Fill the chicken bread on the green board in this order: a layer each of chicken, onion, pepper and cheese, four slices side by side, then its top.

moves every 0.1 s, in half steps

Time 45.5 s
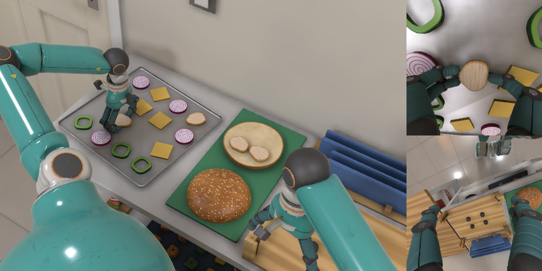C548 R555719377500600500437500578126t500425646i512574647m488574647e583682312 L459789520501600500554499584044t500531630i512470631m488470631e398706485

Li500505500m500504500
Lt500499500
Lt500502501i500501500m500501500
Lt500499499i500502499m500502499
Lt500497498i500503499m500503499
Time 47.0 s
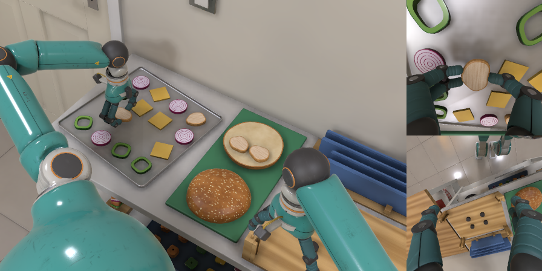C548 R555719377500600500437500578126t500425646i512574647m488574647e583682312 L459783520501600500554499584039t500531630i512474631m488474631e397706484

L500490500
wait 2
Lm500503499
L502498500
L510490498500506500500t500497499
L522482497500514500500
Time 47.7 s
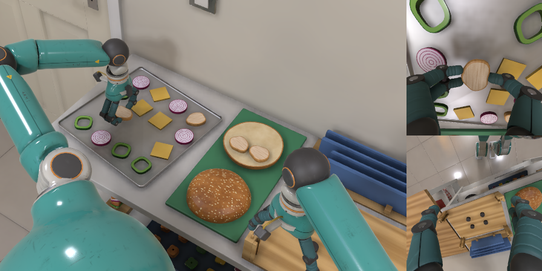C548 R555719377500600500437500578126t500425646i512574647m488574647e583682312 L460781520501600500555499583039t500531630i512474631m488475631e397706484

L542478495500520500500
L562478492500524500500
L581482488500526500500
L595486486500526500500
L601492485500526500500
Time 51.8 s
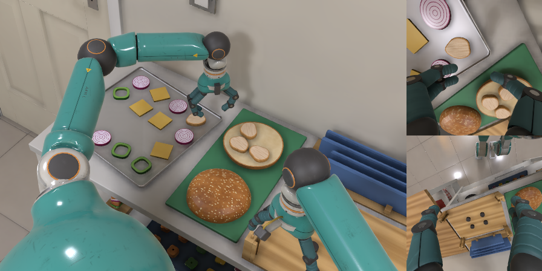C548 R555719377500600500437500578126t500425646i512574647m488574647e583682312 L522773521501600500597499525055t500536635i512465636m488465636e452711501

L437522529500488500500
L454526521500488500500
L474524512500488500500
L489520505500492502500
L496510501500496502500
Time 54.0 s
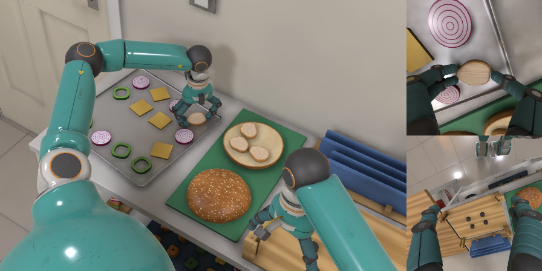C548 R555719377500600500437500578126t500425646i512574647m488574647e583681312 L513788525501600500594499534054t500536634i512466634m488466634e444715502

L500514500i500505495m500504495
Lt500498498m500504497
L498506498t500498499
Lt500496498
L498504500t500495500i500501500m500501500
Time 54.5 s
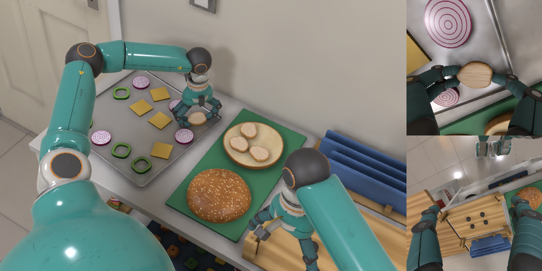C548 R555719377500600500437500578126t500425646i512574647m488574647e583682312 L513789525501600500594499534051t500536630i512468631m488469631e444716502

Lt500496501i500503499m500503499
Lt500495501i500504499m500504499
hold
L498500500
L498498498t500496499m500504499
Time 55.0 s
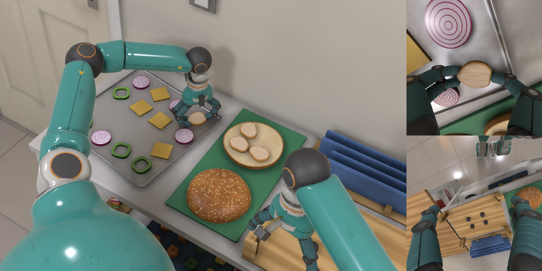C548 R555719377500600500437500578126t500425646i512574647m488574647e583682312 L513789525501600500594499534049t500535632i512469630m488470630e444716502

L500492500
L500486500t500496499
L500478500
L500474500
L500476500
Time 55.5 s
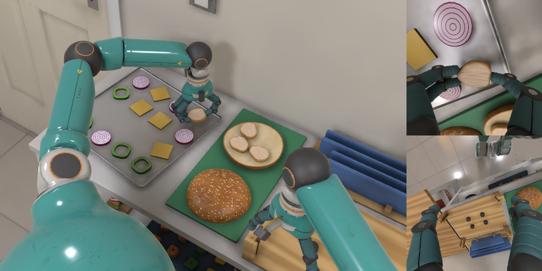C548 R555719377500600500437500578126t500425646i512574647m488574647e583681312 L513785525501600500594499534048t500535632i512469630m488470630e443714502

L500480500i500504499
L500488500
hold
hold
L507490496500492500500
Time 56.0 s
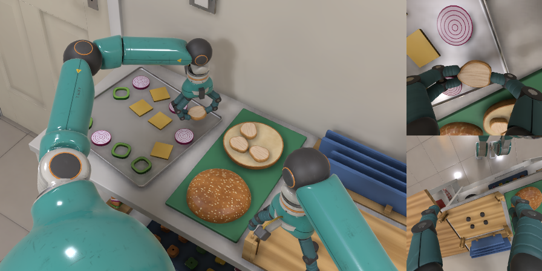C548 R555719377500600500437500578126t500425646i512574647m488574647e583681312 L513782525501600500594499535048t500535632i512469630m488470630e443713502

L517478492500480500500
L528476487500472500500
L537480483500466500500
L541486480500464500500
L541490480500464500500
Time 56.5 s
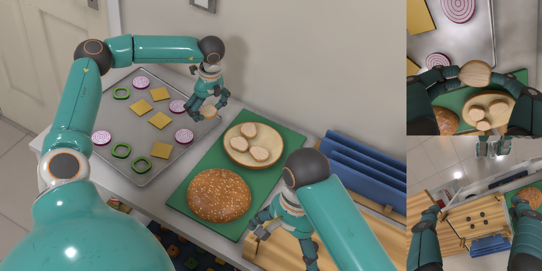C548 R555719377500600500437500578126t500425646i512574647m488574647e583681312 L522776521501600500580499561048t500535632i512469630m488471630e450712501

L541492480500464500500t500496498
L541494480500462500500
L542496478500462500500
L542496478500464500500
L543498480500464500500e540490487
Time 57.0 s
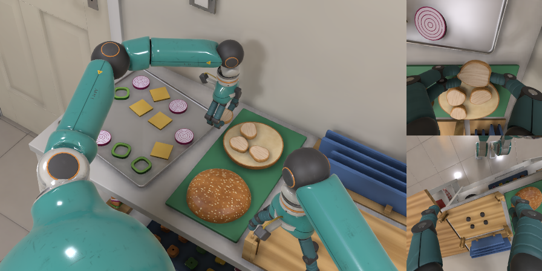C548 R555719377500600500437500578126t500425646i512574647m488574647e583681312 L534775515500600500554499584047t500534631i512469630m488471630e460712500

L541500480500464500500e540494489
L542498478500464500500
L541500480500464500500
L543498480502464500500
L543500480502464500500
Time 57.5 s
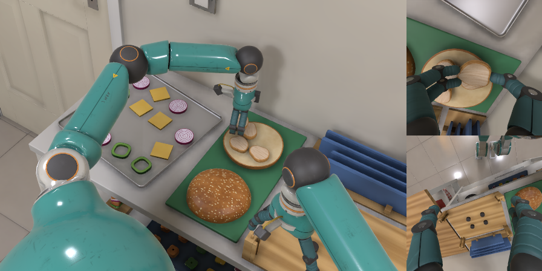C548 R555719377500600500437500578126t500425646i512574647m488574647e583682312 L545775510500600501522499598046t500534631i512469630m488471630e472712496

L542500478500464500500
L540502478500464500500
L541500480500464498500
L543500480500462498500
L543502480500462500500
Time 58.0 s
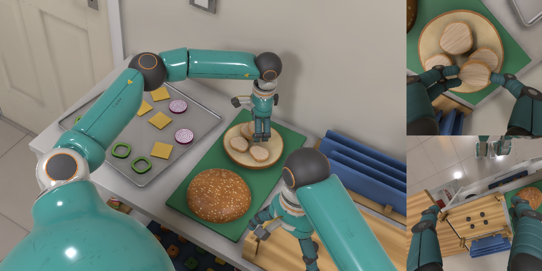C548 R555719377500600500437500578126t500425646i512574647m488574647e583682312 L556775505500600501490499599046t500534631i512469630m488472630e483713491

L540508478500466500500
L539514481500470500500
L535518484500476500500
L522522489
L511520493
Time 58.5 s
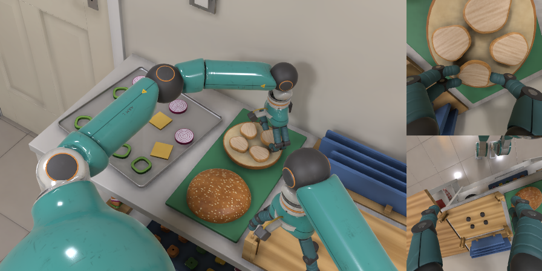C548 R556719377500600500437500578126t500425646i512574647m488574647e583682312 L565779501500600500466499594046t500534631i512469630m488472630e493716485

L504516499m500502500
L500510500
hold
L500502500500498500500t500496499
hold
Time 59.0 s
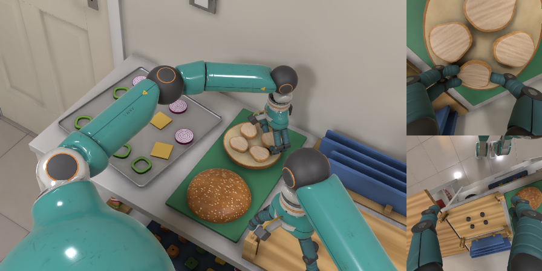C548 R555719377500600500437500578126t500425646i512574647m488574647e583682312 L566781500500600501466499594046t500534631i512469630m488472630e494717485

hold
L498498500
L498496500t500498503i500501503m500499503
L500492500t500503507i500497507m500493508
L500488500t500506508i500493509m500489510
L500482500i500494507m500490508
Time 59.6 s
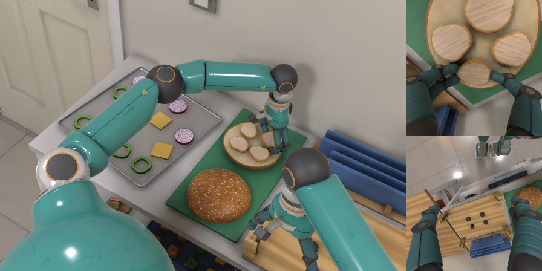C548 R555719377500600500437500578126t500425646i512574647m488574647e583682312 L566780500500600501466499594052t500536636i512466636m488467635e494716485

L500480500t500505503i500494504
L500474500t500502501i500497502m500499501
L498470502t500502501i500499501
L480474513t500499499
L460482523
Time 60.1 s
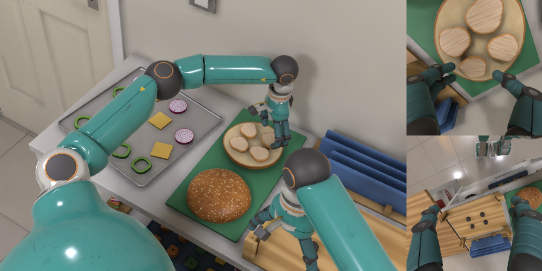C548 R556719377500600500437500578126t500425646i512574647m488574647e583682312 L564773501500600501466499594064t500541640i512460641m488460641e492713486

L441488536t500500499
L428494545t500501500
L419498551t500501501
L414500553e420490535
L412500553e418490529
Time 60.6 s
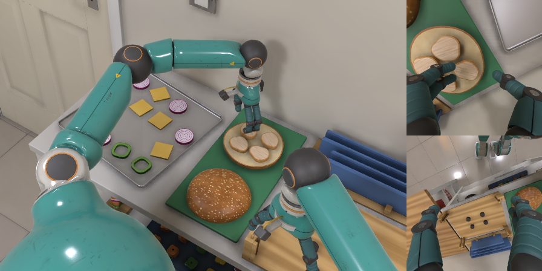C548 R555719377500600500437500578126t500425646i512574647m488574647e583682312 L546771512500600501465499594064t500541640i512460641m488460641e472710496

L412500553e423492524
L412502553e426494519
L414500553
L413504551
L414506553
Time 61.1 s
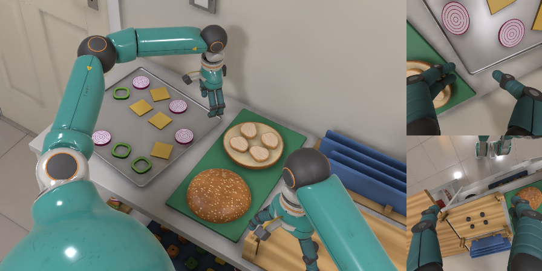C548 R555719377500600500437500578126t500425646i512574647m488574647e583681312 L519772527500600500466500594064t500541640i512460641m488460641e451708500

L417512552
L426518546
L440522534
L455524527
L475524516
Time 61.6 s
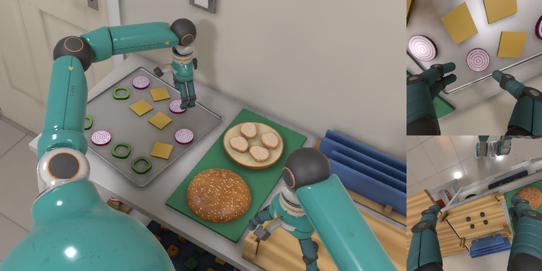C548 R555719377500600500437500578126t500425646i512574647m488574647e583681312 L501777538500600500466500594064t500541640i512460641m488460641e437710501

L487520507
hold
hold
L500500500
hold
L500504500t500498497i500503495m500503496
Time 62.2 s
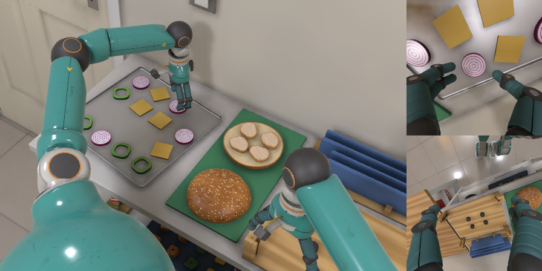C548 R555719377500600500437500578126t500425646i512574647m488574647e583681312 L499779539500600501466499594064t500541640i512460641m488460641e436711501

L500514500t500497499i500502500m500502500
L500524502t500493499i500505500m500505500
L500530502t500498498i500500499m500499500
L502532500t500497500i500504498m500503498
L500528500t500495500i500506498m500506498
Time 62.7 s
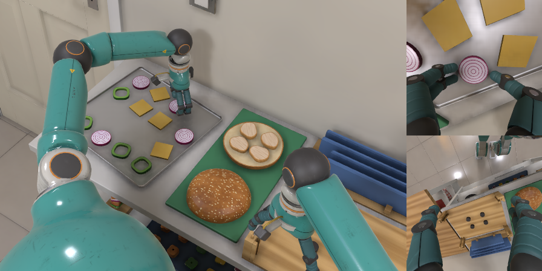C548 R555719377500600500437500578126t500425646i512574647m488574647e583681312 L499786539500600500466499594054t500536638i512465639m488464639e437713501

L500518500t500503500i500499498m500500498
L500508500t500502500i500498500m500499500
Lt500500499i500500499m500500499
Lt500503499i500498500m500498500
L498506500m500498499
Lt500503499m500497499
Li500498500m500497500
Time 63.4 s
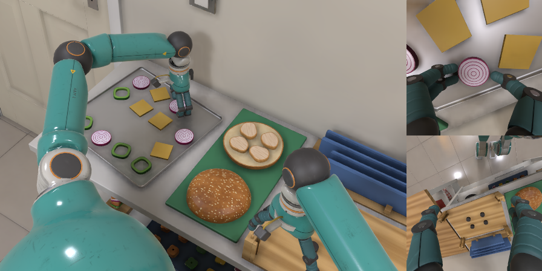C548 R555719377500600500437500578126t500425646i512574647m488574647e583681312 L499788539500600501466499594057t500538636i512465637m488463637e437714501

Lt500502500i500497500
Lt500499498i500501495m500503495
L500514500t500488494i500511494m500512494
L500522500502500502500t500490496i500501500m500502500
L500522498t500494499i500503501m500503501
L500520498t500492498i500505500m500504500
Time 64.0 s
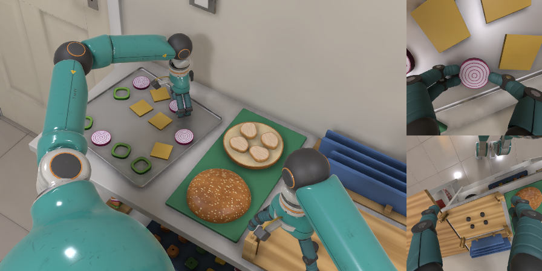C548 R555719377500600500437500578126t500425646i512574647m488574647e583681312 L499789539500600502466498594046t500532632i512469632m488470632e437715501

L498522500t500490497i500507499m500506499
Lt500489495i500508496m500507496
Lt500489494i500508496m500508496
Lt500487495i500511497m500510497
hold
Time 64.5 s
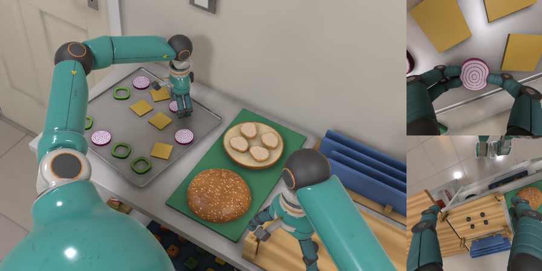C548 R555719377500600500437500578126t500425646i512574647m488574647e583681312 L500790539500600501466499594037t500527628i512473628m488474629e438715502

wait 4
L496510501
L496506501t500491497i500508499
L497504503m500507499
L497502503t500492497i500507499
L498500502t500494498i500506499m500505499
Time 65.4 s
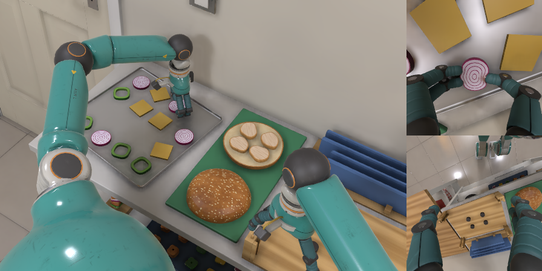C548 R555719377500600500437500578126t500425646i512574647m488574647e583681312 L499789539499600501466498594035t500526628i512474630m488474630e438715502

L498500500
L498500500
hold
L500500502
L500498502m500505499
Li500506499
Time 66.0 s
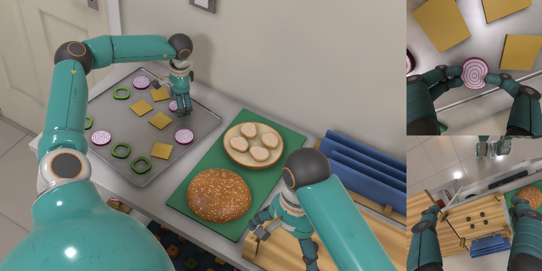C548 R555719377500600500437500578126t500425646i512574647m488574647e583681312 L499789539499600502466498594035t500526629i512474630m488474630e438715501

L498498500
hold
L498498500
L500498500t500494499
L500496500t500495499
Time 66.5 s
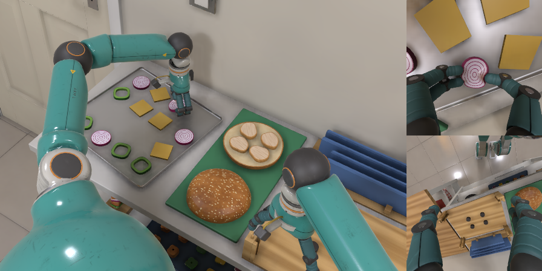C548 R555719377500600500437500578126t500425646i512574647m488574647e583681312 L499788539499600502466498594034t500526629i512474630m488475630e437714501

L498496502
L498494502i500504499e500492498
L500492500e500492498
L500490500t500496499m500503499e500492498
L500486500t500497499
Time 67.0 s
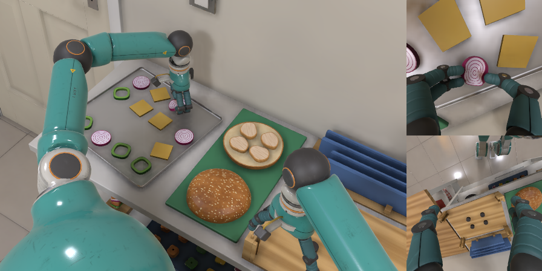C548 R555719377500600500437500578126t500425646i512574647m488574647e583682312 L499786539499600502466498594032t500525629i512476630m488476630e437713501

L500482500
L500480500t500498499i500501500m500502500
L500482500
L500488500t500499500m500501500
Li500501500
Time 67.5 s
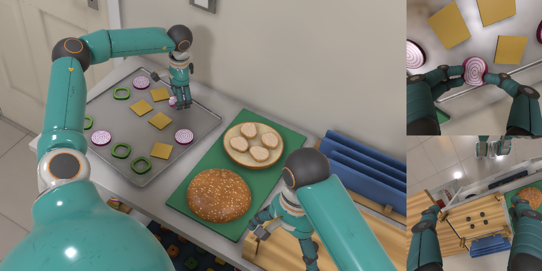C548 R555719377500600500437500578126t500425646i512574647m488574647e583682312 L499782539499600502466498594033t500525629i512476630m488475631e437711501

Lt500499500
hold
L502498500
L505486497500502500500t500499499
L511474493500506500500i500501500
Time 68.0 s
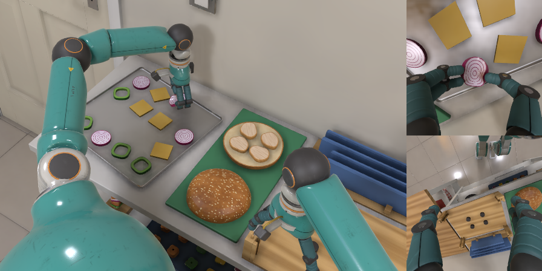C548 R555719377500600500437500578126t500425646i512574647m488574647e583682312 L499780539499600501466498594034t500526630i512476631m488475631e437711501

L527466484500508500500
L545462473500508500500
L565464461500508500500t500498499
L578472453500508500500
L583480450500508500500
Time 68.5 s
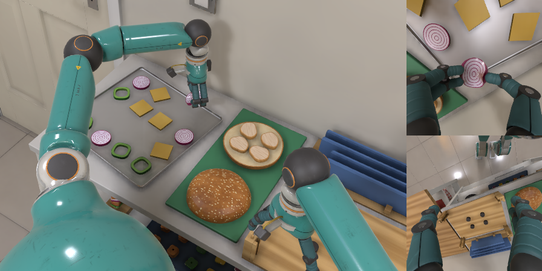C548 R555719377500600500437500578126t500425646i512574647m488574647e583682312 L514771531500600502473498596035t500527630i512476631m488475631e446709501

L584486448500508500500t500497499
L584494448500508500500i500501499
L585498450500508500500e576496485
L585500450500508500500
L584500448500508500500
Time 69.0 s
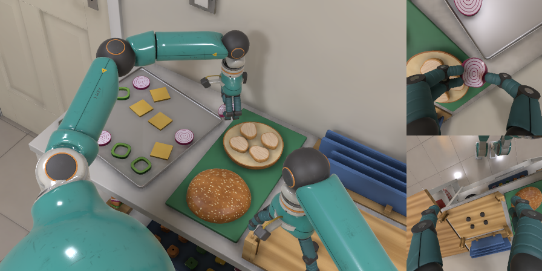C548 R555719377500600500437500578126t500425646i512574647m488574647e583682312 L537769517499600502481498598034t500526630i512476631m488475631e466708497

L584502448500508498500
L583502448500508498500m500503499
L579504451500510500500
L572510457500510500500
L556520467500506500500
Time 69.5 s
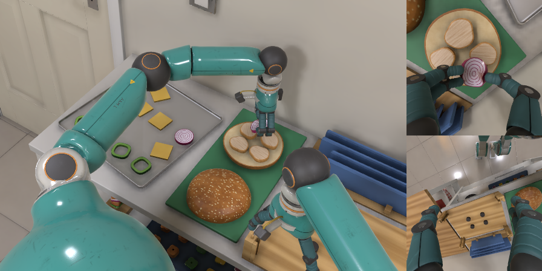C548 R555719377500600500437500578126t500425646i512574647m488574647e583682312 L560770504500600501489499599034t500526630i512476630m488475631e487711488

L538526477500504500500
L520526487
L507524496502502498500
L502516500
L500510500
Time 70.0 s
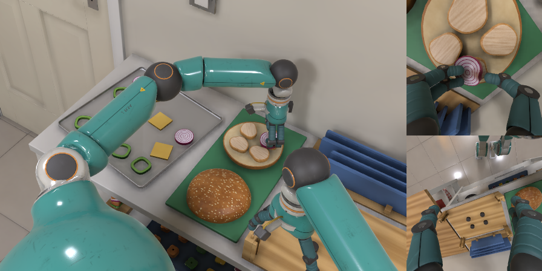C548 R555719377500600500437500578126t500425646i512574647m488574647e583682312 L565777501500600502492498600031t500525629i512476630m488476630e493715485

Lt500501500i500500501m500499500
hold
Li500499500
hold
hold
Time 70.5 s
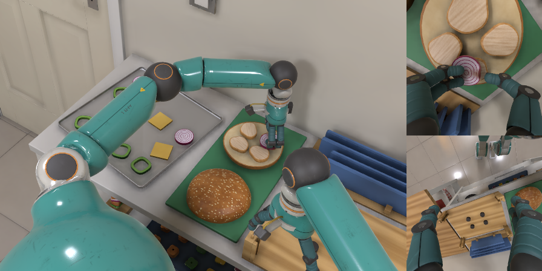C548 R555719377500600500437500578126t500425646i512574647m488574647e583682312 L565777501500600502492498600033t500526629i512476630m488476630e492715485

L501500504
L500502508
L499504506
L501504504
L502504508
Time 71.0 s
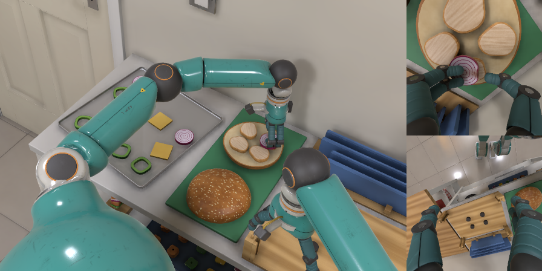C548 R555719377500600500437500578126t500425646i512574647m488574647e583682312 L565777502500600502492498600033t500526629i512475630m488476630e493715485

L501504512
L499502515
L499502515i500501501m500500501
L499502513
L500502510
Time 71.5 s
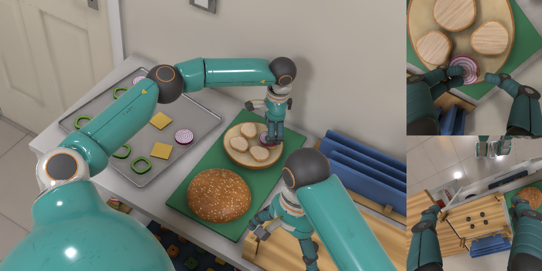C548 R555719377500600500437500578126t500425646i512574647m488574647e583682312 L565778505500600502492498600033t500526629i512475630m488475631e494716485

Lm500501500
Li500501500
L500502502
hold
Lm500501500
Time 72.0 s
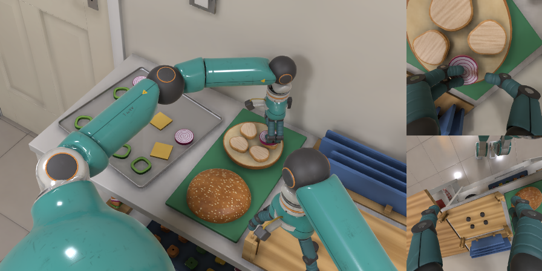C548 R555719377500600500437500578126t500425646i512574647m488574647e583682312 L565778506500600502492498600033t500526629i512476631m488476631e494716484

hold
L500500500
L500496500
L500490502
L500486502
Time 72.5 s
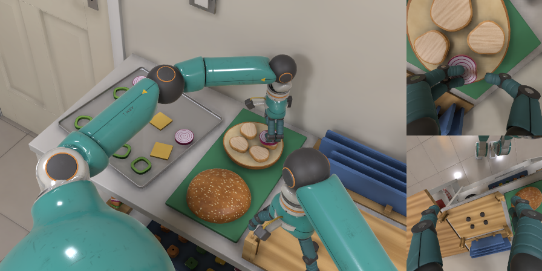C548 R555719377500600500437500578126t500425646i512574647m488574647e583682312 L565776506500600502492498600032t500526629i512476631m488476631e494716484

L500478500
L500472498i500499500m500499500
L500478500
L500492500
hold
hold
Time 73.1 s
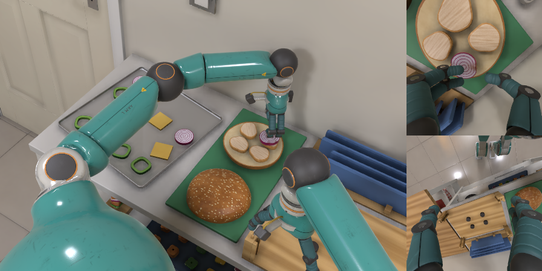C548 R555719377500600500437500578126t500425646i512574647m488574647e583682312 L565772506500600502492498600033t500526629i512476631m488476631e494714484

L486500501498506500500t500501500i500498500m500498500
L470500503496512501500t500509502i500490503m500490503
L448500506498518500500t500512506i500488506m500488506
L433500505500522500500
L417500505500524500500t500505504
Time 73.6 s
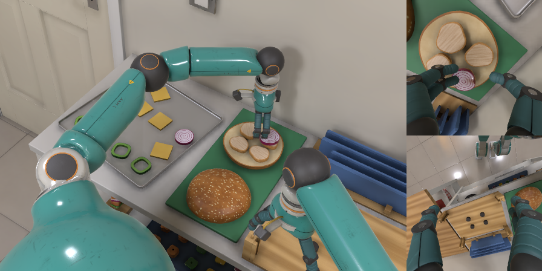C548 R555719377500600500437500578126t500425646i512574647m488574647e583682312 L555772507500600501504499600054t500536634i512465636m488465636e482712491

L405500505500524500500
L401498506498524500500
L401500506498524500500
L401504506498524500500
L403506506500524502500
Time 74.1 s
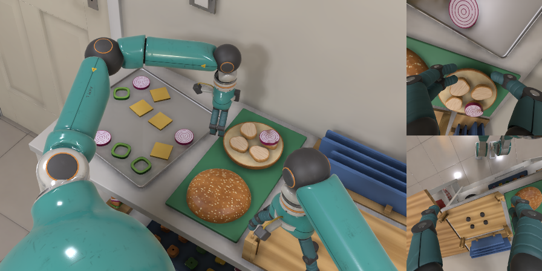C548 R555719377500600500437500578126t500425646i512574647m488574647e583682312 L528772508501600501527499596057t500537636i512463637m488463637e454709500

L407512507500524502500
L413518506498522502500
L429522504498522500500
L448526504500524500500
L470524503500520502500
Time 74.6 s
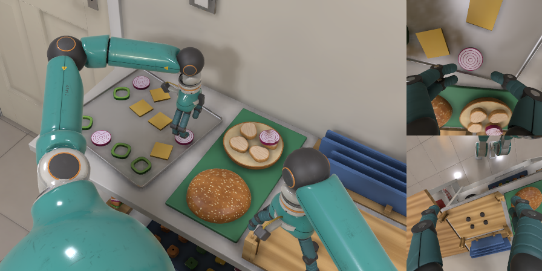C548 R555719377500600500437500578126t500425646i512574647m488574647e583682312 L507777509501600501548499588057t500537636i512463637m488463637e433710500

L488518501498514500500
L496510501498508500500
L498504500
hold
hold
